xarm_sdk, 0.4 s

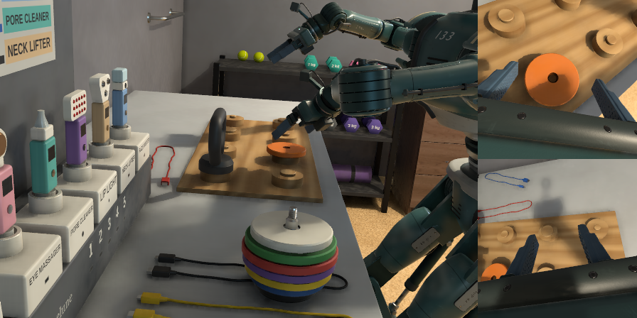R 454 -354 247, 79 7 -61, 8 -100 0, 60. L 407 -87 96, 47 -56 -69, -76 -65 1, 110. Base. Camera 571 1240 434, -2 -95 -30, -100 0 6
right.set_servo_cartesian([453.8, -354.0, 246.5, -179.9, -52.5, 4.7])
right.set_gripper_position(462)
left.set_servo_cartesian([406.8, -87.4, 96.1, 179.2, -46.6, -49.1])
left.set_gripper_position(850)
base.move(0.0, 0.0, 0.0)

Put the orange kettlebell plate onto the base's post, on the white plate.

right.set_servo_cartesian([454.3, -353.6, 246.1, -180.0, -52.4, 4.7])
left.set_servo_cartesian([407.0, -87.2, 96.0, 179.1, -46.7, -49.1])
base.move(0.0, 0.1, -0.8)
